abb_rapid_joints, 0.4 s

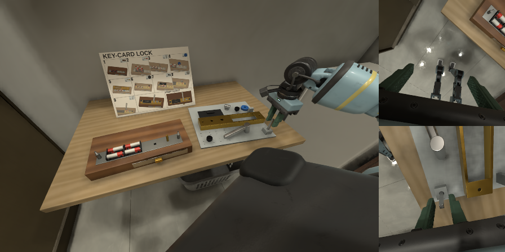R joints 137 110 -99 112 -93 97 -58, 300 -594 74, 0 0 -100, 87 -50 0, 29. L joints 153 39 -88 113 -58 100 -103, 404 154 283, 0 0 -100, 0 -100 0, 110. Torso joints 343. Base. Head -40 43. Camera 198 -54 448, 55 -47 -69, -65 -76 0
T_ROB_R: MoveAbsJ [136.9,110.0,-99.3,111.7,-92.9,96.6,-58.0], vmax, fine, tool0;
T_ROB_R: g_MoveTo 28.5;
T_ROB_L: MoveAbsJ [153.2,39.3,-87.9,112.6,-58.4,100.3,-103.3], vmax, fine, tool0;
T_ROB_L: g_MoveTo 110.0;
Set_torso [343.0];
Set_base [0.0,0.0,0.0];
Set_head [-40.5,43.3];

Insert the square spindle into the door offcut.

T_ROB_R: MoveAbsJ [135.6,110.3,-101.1,111.7,-93.7,93.6,-58.2], vmax, fine, tool0;
Set_base [0.0,-0.1,0.0];
